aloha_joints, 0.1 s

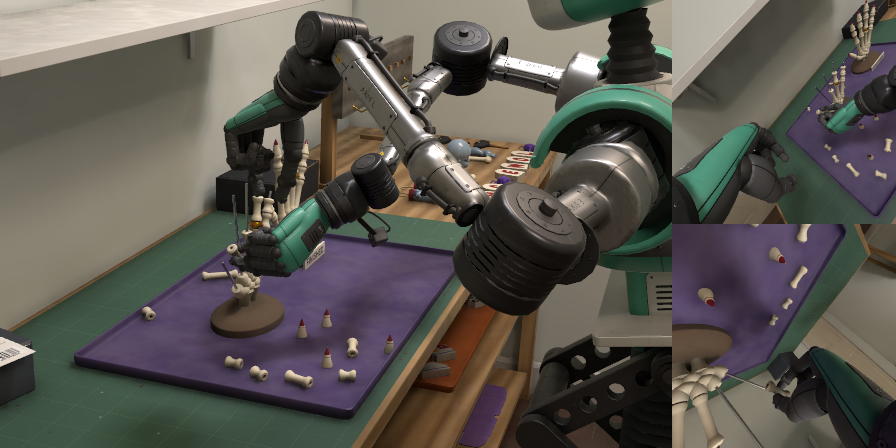R joints 113 7 -116 99 27 -46 -13, 575 140 149, 98 -2 -22, -11 83 -54, 0, tips 16 36 124, 17 57 126, 7 45 63, -10 42 56, -22 42 51. L joints 70 82 -31 120 91 -82 18, 460 300 304, 0 -1 -100, -94 33 0, 10, tips 15 -29 125, 15 -65 126, 6 -43 74, -10 -41 66, -22 -39 60. Torso joints 195. Base. Camera -6 1385 644, 31 -90 -31, -94 -34 3
[1.229, 1.432, -0.532, 2.097, 1.581, -1.430, 0.306, 0.11, 0.015, -0.029, 0.125, 0.015, -0.065, 0.126, 0.006, -0.043, 0.074, -0.010, -0.041, 0.066, -0.022, -0.039, 0.060, 1.972, 0.128, -2.025, 1.726, 0.476, -0.803, -0.219, 0.00, 0.016, 0.036, 0.124, 0.017, 0.057, 0.126, 0.007, 0.045, 0.063, -0.010, 0.042, 0.056, -0.022, 0.042, 0.051, 0.195, 0.000, 0.000, 0.000]

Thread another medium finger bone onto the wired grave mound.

[1.230, 1.432, -0.532, 2.097, 1.582, -1.431, 0.306, 0.11, 0.015, -0.029, 0.125, 0.015, -0.065, 0.126, 0.006, -0.043, 0.074, -0.010, -0.040, 0.066, -0.021, -0.039, 0.060, 1.944, 0.049, -2.037, 1.658, 0.365, -0.877, -0.257, 0.00, 0.017, 0.045, 0.121, 0.017, 0.050, 0.123, 0.007, 0.045, 0.063, -0.011, 0.042, 0.056, -0.021, 0.041, 0.051, 0.195, 0.000, 0.000, 0.000]
